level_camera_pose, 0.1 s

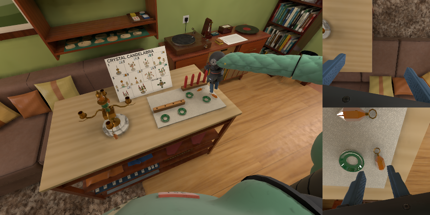R 338 625 660, 14 98 -16, 77 0 64, 40. L -723 149 289, 0 100 0, -99 0 -16, 110. Base. Head -9 50. Camera 705, -3 78 63, 100 4 0
R584656415514598484577500564040 L319537322500600500401500484110 B500500500 E500500

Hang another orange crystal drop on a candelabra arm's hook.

R588659415514598484576500564040 L319537322500600500401500483110
